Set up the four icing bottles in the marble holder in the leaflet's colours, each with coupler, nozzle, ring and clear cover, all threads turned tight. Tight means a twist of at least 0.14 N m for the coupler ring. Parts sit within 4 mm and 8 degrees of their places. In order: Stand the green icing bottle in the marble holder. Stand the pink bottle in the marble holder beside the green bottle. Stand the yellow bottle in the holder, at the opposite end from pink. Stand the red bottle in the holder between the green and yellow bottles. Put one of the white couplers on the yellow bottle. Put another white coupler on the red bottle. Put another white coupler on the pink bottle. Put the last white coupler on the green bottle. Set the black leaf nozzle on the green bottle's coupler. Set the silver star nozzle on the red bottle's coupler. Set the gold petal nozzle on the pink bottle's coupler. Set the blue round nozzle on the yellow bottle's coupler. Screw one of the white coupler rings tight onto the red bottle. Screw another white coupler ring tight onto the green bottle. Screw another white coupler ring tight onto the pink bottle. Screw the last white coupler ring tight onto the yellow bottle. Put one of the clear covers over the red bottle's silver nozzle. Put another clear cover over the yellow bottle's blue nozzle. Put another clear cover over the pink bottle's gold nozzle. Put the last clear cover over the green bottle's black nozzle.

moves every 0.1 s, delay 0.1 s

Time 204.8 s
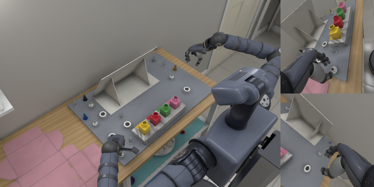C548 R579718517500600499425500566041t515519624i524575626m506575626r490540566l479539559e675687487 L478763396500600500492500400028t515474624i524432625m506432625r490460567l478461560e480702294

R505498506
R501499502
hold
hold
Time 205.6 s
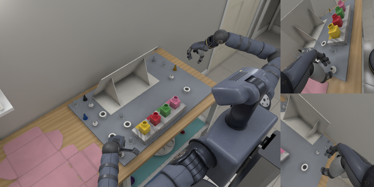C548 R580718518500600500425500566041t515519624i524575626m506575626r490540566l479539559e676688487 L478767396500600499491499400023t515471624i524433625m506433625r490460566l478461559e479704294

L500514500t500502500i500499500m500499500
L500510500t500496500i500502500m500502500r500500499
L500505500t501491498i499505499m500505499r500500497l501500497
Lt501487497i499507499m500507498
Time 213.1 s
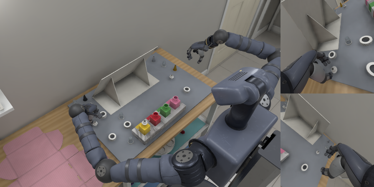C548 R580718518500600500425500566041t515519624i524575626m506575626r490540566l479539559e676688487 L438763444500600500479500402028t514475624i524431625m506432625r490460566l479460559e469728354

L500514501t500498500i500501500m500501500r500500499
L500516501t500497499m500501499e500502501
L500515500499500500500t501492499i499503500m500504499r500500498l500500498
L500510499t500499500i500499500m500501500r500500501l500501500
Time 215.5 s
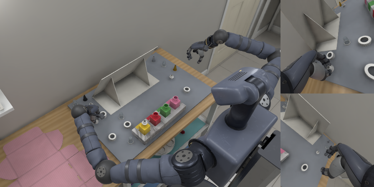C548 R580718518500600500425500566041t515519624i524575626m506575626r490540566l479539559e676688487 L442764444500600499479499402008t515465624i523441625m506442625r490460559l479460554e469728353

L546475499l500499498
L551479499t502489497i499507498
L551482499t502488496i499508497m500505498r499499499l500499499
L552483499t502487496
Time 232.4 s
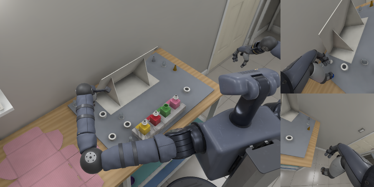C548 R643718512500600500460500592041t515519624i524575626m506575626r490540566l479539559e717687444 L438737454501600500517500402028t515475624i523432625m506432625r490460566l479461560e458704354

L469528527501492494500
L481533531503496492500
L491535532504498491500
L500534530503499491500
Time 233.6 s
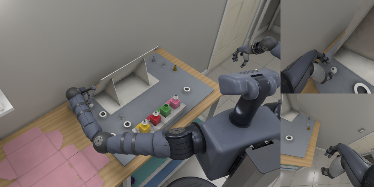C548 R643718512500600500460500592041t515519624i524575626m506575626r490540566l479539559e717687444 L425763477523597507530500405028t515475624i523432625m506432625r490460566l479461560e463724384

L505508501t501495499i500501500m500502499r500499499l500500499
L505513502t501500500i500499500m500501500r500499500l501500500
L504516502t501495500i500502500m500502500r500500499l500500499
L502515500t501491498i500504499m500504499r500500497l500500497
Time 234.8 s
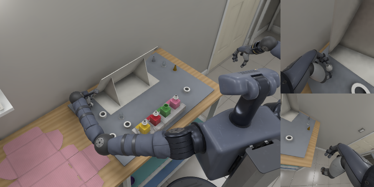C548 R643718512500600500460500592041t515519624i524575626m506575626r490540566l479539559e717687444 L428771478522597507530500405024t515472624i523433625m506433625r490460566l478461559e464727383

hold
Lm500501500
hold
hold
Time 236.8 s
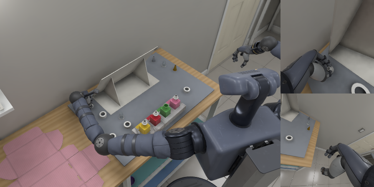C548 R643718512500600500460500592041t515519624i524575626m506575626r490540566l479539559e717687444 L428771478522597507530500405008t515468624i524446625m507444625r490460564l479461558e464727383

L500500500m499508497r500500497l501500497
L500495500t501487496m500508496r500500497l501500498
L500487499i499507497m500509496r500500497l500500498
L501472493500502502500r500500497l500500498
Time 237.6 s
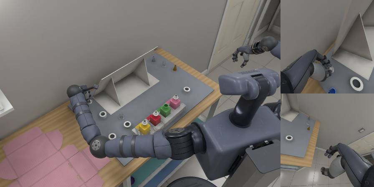C548 R643718512500600500460500592041t515519624i524575626m506575626r490540566l479539559e717687444 L428749470516599505523501403007t515467624i524446625m507444626r490459557l478460552e460718375

L503449480499507505500i498505498r500499499l500499499
L506449481499506505500
L510449482498506506500
L517450483498507506500i499506498r499498499
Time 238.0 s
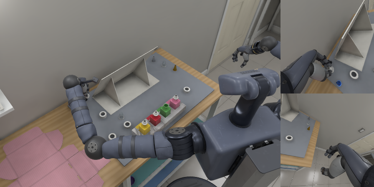C548 R643718512500600500460500592041t515519624i524575626m506575626r490540566l479539559e717687444 L430729463508600503515501401007t515467624i523445625m507444626r490458556l478459551e458712371

L524454486499508506500
L533461491499511504500
L542470497499513502500
L549482503500513501500
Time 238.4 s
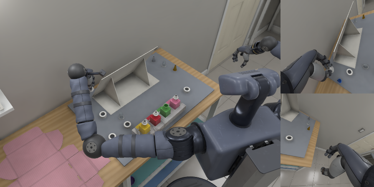C548 R643718512500600500460500592041t515519624i524575626m506575626r490540566l479539559e717687444 L445709458500600500498500400007t515467624i524446625m507444626r490457556l478459551e457706370

L553493507500513500500
L555498508499512499500e501502511
L555499508500511499500
L555500507500510499500
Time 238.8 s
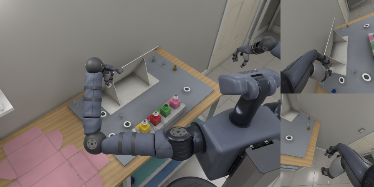C548 R643718512500600500460500592041t515519624i524575626m506575626r490540566l479539559e717687444 L468707461499600500480500402007t515467624i524446625m507444626r490457556l478459551e458707375

L556502506500510499500
L555502505500510499500
L554503504500510499500
L554504503500509500500m499509495
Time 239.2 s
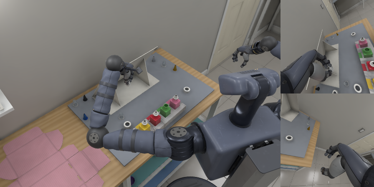C548 R643718512500600500460500592041t515519624i524575626m506575626r490540566l479539559e717687444 L490708463500600500467500406007t515467624i524446625m507444626r490457556l478459551e459709382

L554505503500509500500
L554508502500510499500
L553514500500511499500
L549522498499511499500
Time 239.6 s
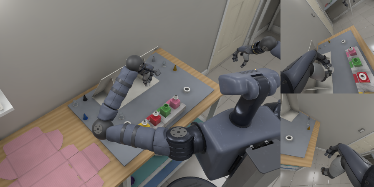C548 R643718512500600500460500592041t515519624i524575626m506575626r490540566l479539559e717687444 L513711464500600500454500411007t515467624i524446625m506444626r490457556l478459551e462712393

L543528497498510497500
L535534495496507493500
L526539494494503490500
L518540493493500489500
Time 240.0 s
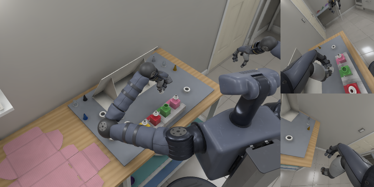C548 R643718513500600500460500592041t515519624i524575626m506575626r490540566l479539559e717687444 L531724463506600495443500418007t515467624i524446625m506444626r490457556l478459551e466719400

L512539492493500490500
L506530494495500493500
L502518496498500496500
L501508499
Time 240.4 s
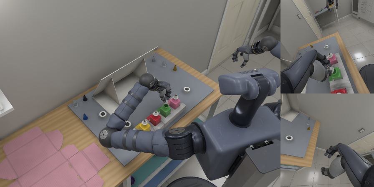C548 R643718512500600500460500592041t515519624i524575626m506575626r490540566l479539559e717687444 L537740460519597487443500418007t515467624i524446625m506444626r490457556l478459551e467730392

L500502500
L500500500
hold
hold
L501501499503500501500
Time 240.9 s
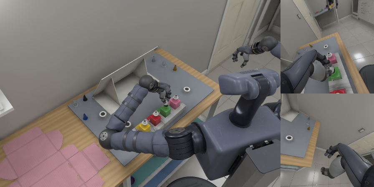C548 R643718512500600500460500592041t515519624i524575626m506575626r490540566l479539559e717687444 L537740460519597487443501418007t515467624i524446625m506444626r490457556l478459551e467730392

L502503497507500503500
L503506496510500504500
L504507496511500504500
L502509497508500502500i499505498m499510494
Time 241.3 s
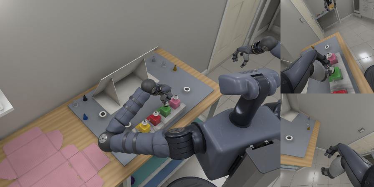C548 R643718512500600500460500592041t515519624i524575626m506575626r490540566l479539559e717687444 L538742459515599498443507418007t515467624i524446625m506444626r490457556l478459551e467730389

L501510499
L500509500
L500507500
L500504500
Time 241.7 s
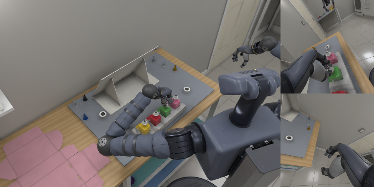C548 R643718513500600500460500592041t515519624i524575626m506575626r490540566l479539559e717687444 L538746459514599503443511419007t515467624i524446625m506445625r490457556l478459551e466732385

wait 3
Lt500493498i499502499m500504498
Lt500499500i500500501m500500501
Lt500501500i500499500m500498500
L500500500t500503500i500498500m500497500
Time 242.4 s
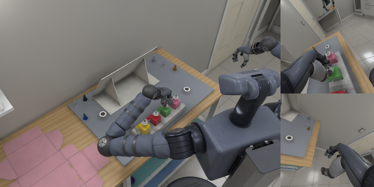C548 R643718512500600500460500592041t515519624i524575626m506575626r490540566l479539559e717687444 L538746459514599503443511419009t515468624i524445626m506444625r490457556l478459551e466732384

L500495500t500504499i500496499m500496499
L498487501500499501500t500508500i501488500m500490500r500501502l500500502
L487479504499493502500t500508500i500487500m500488500r501503503l500501504
L474473508498486503500t500504501r500501505l500501503
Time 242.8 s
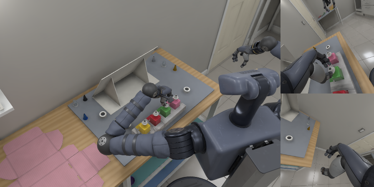C548 R643718513500600500460500592041t515519624i524575626m506575626r490540566l479539559e717687444 L537743459513599503444510418023t515474624i525436625m506436625r490458557l478459552e466731386

L465470512498480504500i499496500r500501503l501502505
L461468515497477505500l501500503
L460467517497475506500i500499500r500500502l501500502
L462466519497475506500r500500502l500500502
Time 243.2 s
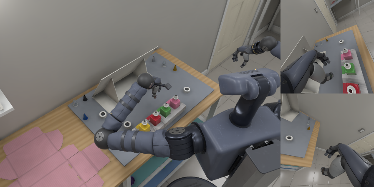C548 R643718512500600500460500592041t515519624i524575626m506575626r490540566l479539559e717687444 L521729465506600502472504404032t515477625i524430625m506430625r490459561l478460557e464723388

L464466522498478505500r500500502
L465466525499483503500r500500502
L464468527499486501500r500500502
L463470527500487501500r500500502
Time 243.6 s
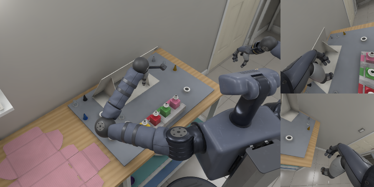C548 R643718512500600500460500592041t515519624i524575626m506575626r490540566l479539559e717687444 L502713476501600500505500400033t515477625i524429625m506430625r490459564l478460559e464712400

L459474523500485501500
L454478519500483500500
L450484513501482500500
L447489509501481501500e497486497
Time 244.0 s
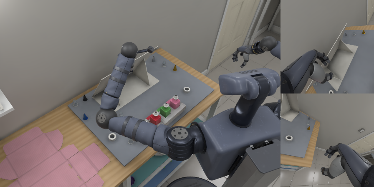C548 R643718513500600500460500592041t515519624i524575626m506575626r490540566l479539559e717687444 L483703484501600500529499404033t515477625i524429625m506430625r490459565l478460559e465706404

L444494505500481501500
L444498503500480501500
L445506502500478501500
L447513503501477501500
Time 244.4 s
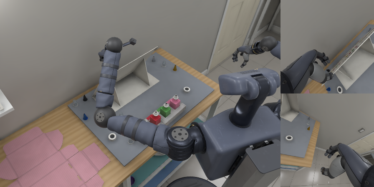C548 R643718512500600500460500592041t515519624i524575626m506575626r490540566l479539559e717687444 L462701485501600499553499415033t515477625i524429625m506430625r490459565l478460559e464702402

L452522503501483500500
L457529502501491500500
L462534502502495499500
L467537503503497499500
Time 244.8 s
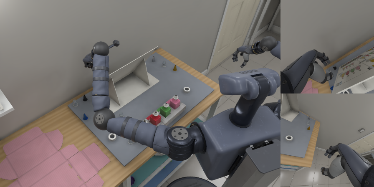C548 R643718513500600500460500592041t515519624i524575626m506575626r490540566l479539559e717687444 L441711486502600501570499429033t515477625i524429625m506430625r490459565l478460559e464704400

L471540503503499499500
L474542503502499499500
L477544503502499499500e499513492
L479545503502499499500e500513494
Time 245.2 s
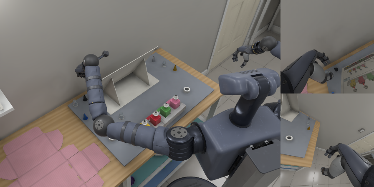C548 R643718512500600500460500592041t515519624i524575626m506575626r490540566l479539559e717687444 L429729488505600504572499431033t515477625i524429625m506430625r490459565l478460559e463711397

L479545503502498499500e502514497
L480545503502498499500
L481543503502499499500
L482539503502499499500
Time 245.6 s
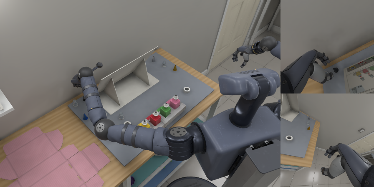C548 R643718512500600500460500592041t515519624i524575626m506575626r490540566l479539559e717687444 L419751489507600507573500432033t515477625i524429625m506430625r490459565l478460559e464718396

L487529502502499499500
L492518501
L496508500
hold
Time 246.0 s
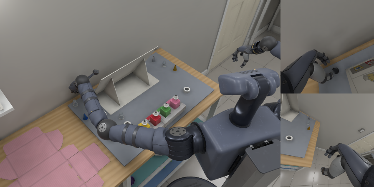C548 R643718513500600500460500592041t515519624i524575626m506575626r490540566l479539559e717687444 L415760490508599509574500433033t515477625i524429625m506430625r490459565l478460559e466720398

hold
hold
L501504501t500498499m500499500
L502508501t500494499i500502500m500501500
L502515502t500499500
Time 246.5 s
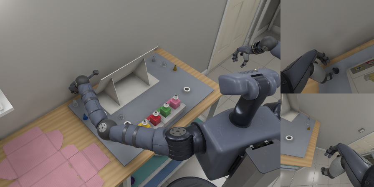C548 R643718512500600500460500592041t515519624i524575626m506575626r490540566l479539559e717687444 L415761490508599509574500433032t515476624i524429625m506430625r490459565l478460559e466721398

L503520503t500496500
L503521503t500502500
L501518502t500502500
L500514500
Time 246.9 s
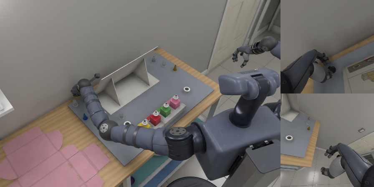C548 R643718512500600500460500592041t515519624i524575626m506575626r490540566l479539559e717687444 L416769491508599509574500433027t515473624i524431625m506431625r490459565l478460559e467724399

L500510500
L500505500
hold
L500500500
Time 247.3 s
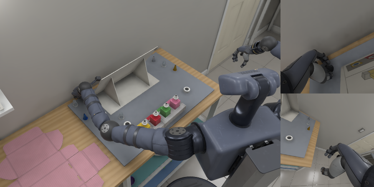C548 R643718512500600500460500592041t515519624i524575626m506575626r490540566l479539559e717687444 L416774491508599509574500433029t515475624i524431625m506431625r490459565l478460559e468725400

hold
Lt500496500i500503500m500503500
Li500504500m500504500
Lt500496500i500504500m500504500
Lt500496500i500504500m500504500
Li500504500m500504500
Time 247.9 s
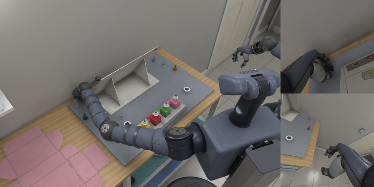C548 R643718512500600500460500592041t515519624i524575626m506575626r490540566l479539559e717687444 L416774492508599509574500433022t515471624i524435625m506434625r490459565l478460559e468725400

Lt500497500i500504500m500504500
Lt500496500i500505500m500504500
Lt500499500i500501500m500504500
Li500501500m500499500
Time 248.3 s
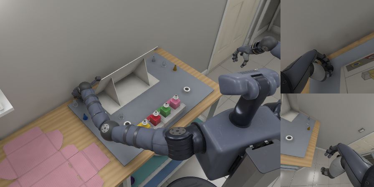C548 R643718512500600500460500592041t515519624i524575626m506575626r490540566l479539559e717687444 L416774492508599509574500433014t515468624i524439626m506439625r490459565l478460559e468725400

Lt500494498i499503499m500501499
Lt501488496i499506498m500504498r500500497l501500498
Lt501488496m500505498
L500499500t501489497i499506498m500506498r500500497l501499497
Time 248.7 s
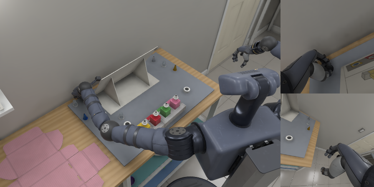C548 R643718512500600500460500592041t515519624i524575626m506575626r490540566l479539559e717687444 L416773492508599509574500433013t515467624i524440625m506439625r490459565l478460559e468725400

L500494500r500500497
L501485500499500500500l501500498
L503472501495500504500r500500497l500500498
L506460501492500507500
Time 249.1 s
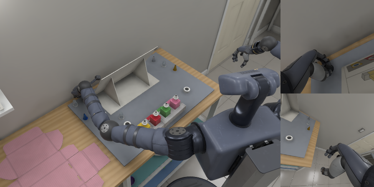C548 R643718513500600500460500592041t515519624i524575626m506575626r490540566l479539559e717687444 L416771491508599508574500433012t515466624i524440625m506440625r490459561l479460555e468724400

L509451497494500506500t501489497i498507498r500499497l500500498e493481499
L511448493t502488496m500506497l500499498e490480492
L512447488r500499498l500499498
L513448486l500499498
